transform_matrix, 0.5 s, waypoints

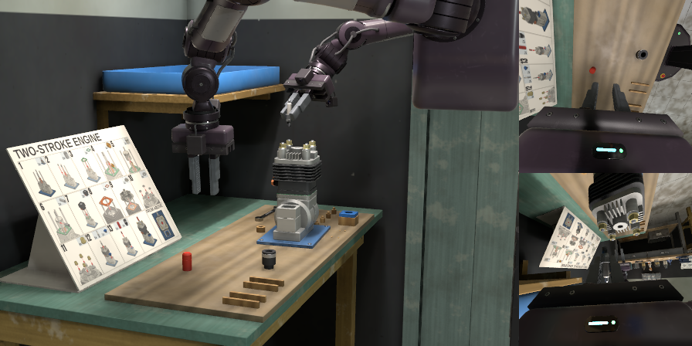R 472 -256 296, 26 76 -59, -95 31 -1, 15. L 521 118 184, 1 -11 -99, -100 -5 0, 26. Base. Camera -92 1473 475, 34 -92 -17, -94 -35 0
right matrix: -0.178 -0.950 0.257 0.472 -0.564 0.312 0.765 -0.256 -0.807 -0.009 -0.591 0.296; gripper: 0.015
left matrix: 0.054 -0.999 0.006 0.521 -0.993 -0.055 -0.109 0.118 0.109 0.000 -0.994 0.184; gripper: 0.026
base: 0.000 0.000 0.000

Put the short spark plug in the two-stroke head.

right matrix: -0.254 -0.900 0.354 0.442 -0.530 0.436 0.728 -0.236 -0.809 -0.003 -0.587 0.282; gripper: 0.010
left matrix: 0.054 -0.999 0.005 0.521 -0.992 -0.055 -0.110 0.118 0.110 0.001 -0.994 0.184
base: 0.000 0.000 0.001
